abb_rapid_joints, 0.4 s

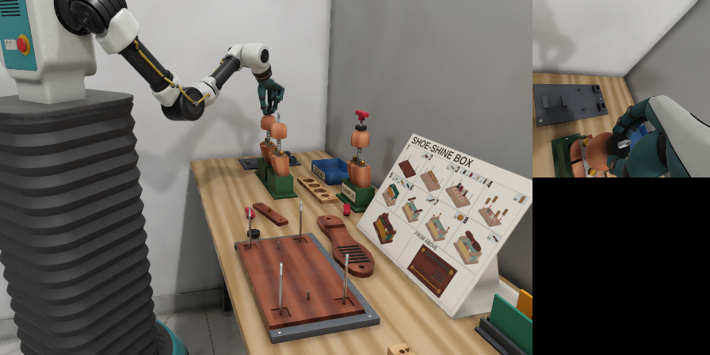R joints 34 8 85 10 -83 -2, 602 -281 260, 0 1 -100, 100 3 0, 26, tips 14 27 124, 23 67 125, 6 69 125, -10 43 56, -22 42 51. Torso joints 453. Base. Camera -700 -1090 536, 80 50 -33, 53 -85 -1
MoveAbsJ [34.4,8.3,85.4,9.7,-82.8,-2.1], vmax, fine, tool0;
g_MoveTo 26.3;
Set_thumb [14.5,26.8,123.9];
Set_index [23.5,67.4,125.3];
Set_middle [6.0,68.9,124.5];
Set_ring [-10.0,42.8,55.7];
Set_little [-22.1,42.1,50.9];
Set_torso [453.4];
Set_base [0.0,0.0,0.0];

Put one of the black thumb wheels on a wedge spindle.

MoveAbsJ [38.0,-3.0,73.9,-29.2,-85.9,44.0], vmax, fine, tool0;
g_MoveTo 11.5;
Set_thumb [17.0,46.2,118.3];
Set_index [22.7,57.5,122.1];
Set_middle [5.7,59.1,121.9];
Set_ring [-10.1,43.0,55.3];
Set_little [-21.7,42.2,51.0];
